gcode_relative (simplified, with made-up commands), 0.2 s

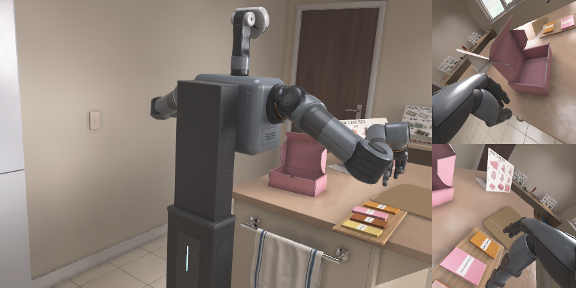R 449 -412 158, 4 5 -100, 100 8 4, 96, tips 17 -13 122, 29 106 123, 6 107 125, -13 40 67. L 481 194 154, -1 0 -100, -81 59 1, 10, tips 17 -34 124, 25 -61 125, 6 -60 125, -13 -40 66. Base. Camera -1009 -811 557, 74 63 -22, 65 -75 5

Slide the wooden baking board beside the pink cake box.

T1 G91 G1 X-18.9 Y-27.2 Z-26.7 A-1.1 B-0.3 C-2.3 S96.0
T2 G91 G1 X0.0 Y0.0 Z0.0 A0.0 B0.0 C0.0 S9.9
